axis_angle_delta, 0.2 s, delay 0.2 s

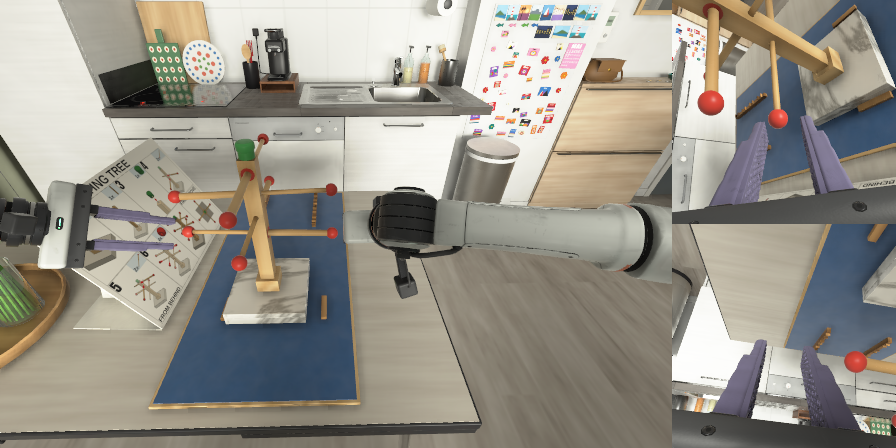R 631 -71 193, 77 3 -64, -5 100 0, 38. L 606 322 207, 53 -67 -52, -71 -2 -71, 36. Base. Head 0 36. Camera 158 0 554, 81 0 -59, 0 -100 0

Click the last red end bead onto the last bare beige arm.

right position: -2.1 -2.6 1.9; rotation: -0.60 0.56 -0.57 0.2; gripper: 4.0
left position: -5.1 1.2 1.2; rotation: -0.39 0.21 -0.90 0.2
base: 0.0 0.0 0.0
